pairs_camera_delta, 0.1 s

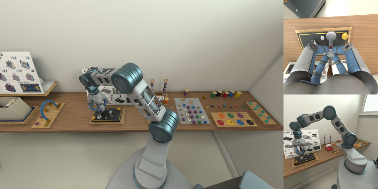R -289 98 803, 0 70 71, -68 -52 52, 18, tips 0 -18 156, 18 0 157, 0 18 157, -19 0 157. Base. Head -43 45. Camera 744, 0 -71 -71

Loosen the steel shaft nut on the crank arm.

position x=+0 y=-1 z=-1 rotation rx=-0.1 ry=-18.5 rz=-18.5 grip=-15 thumb thumb_x=+0 thumb_y=+21 thumb_z=-12 index index_x=-34 index_y=+0 index_z=-24 middle middle_x=+0 middle_y=-35 middle_z=-25 ring ring_x=+34 ring_y=+0 ring_z=-24 | base forward=+0 left=+0 turn_left=+0.0
